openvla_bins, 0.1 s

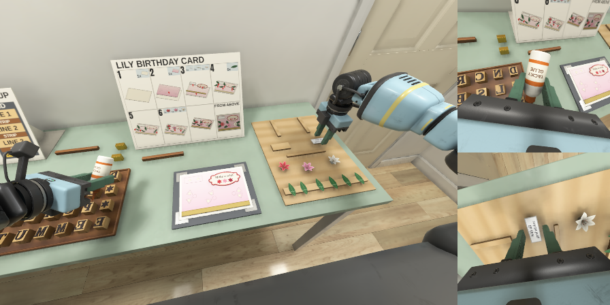R 349 -58 646, 0 66 75, 18 74 -65, 36. L -322 64 433, 20 -11 97, 96 20 -18, 33. Base. Head -10 49. Camera 478, 0 -66 -76

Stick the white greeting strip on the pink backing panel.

128 129 129 128 128 128 84 128 128 128 128 128 128 54 128 128 128 128 128
